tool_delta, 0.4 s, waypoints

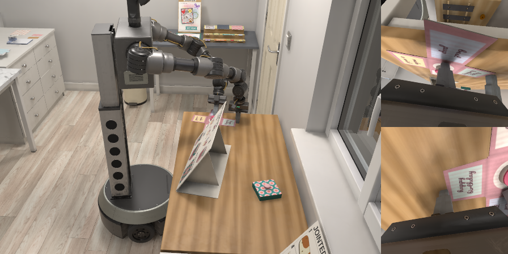R 281 1102 1837, 0 100 0, -97 0 24, 0. L 150 1098 1898, -16 74 -65, 97 0 -24, 0. Camera 1855, 0 53 85, 100 0 0

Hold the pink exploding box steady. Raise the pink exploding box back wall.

R500502497499500500500 L503500503500501500501
